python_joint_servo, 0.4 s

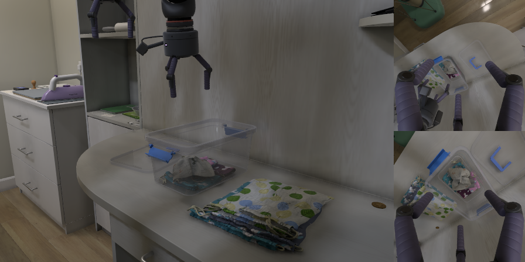R joints -21 64 12 54 -23 53 44, 670 88 250, 12 5 -99, 15 99 7, 102. L joints 3 28 6 89 -24 58 9, 567 262 380, 0 0 -100, 0 100 0, 102. Torso joints 343. Camera 115 -505 360, 69 68 -25, 70 -71 0
right.servo_j([-0.373, 1.114, 0.202, 0.936, -0.410, 0.923, 0.762])
right.gripper.move(0.102)
left.servo_j([0.061, 0.482, 0.111, 1.554, -0.416, 1.011, 0.165])
left.gripper.move(0.102)
torso.move(0.343)

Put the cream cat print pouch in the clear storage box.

finish()
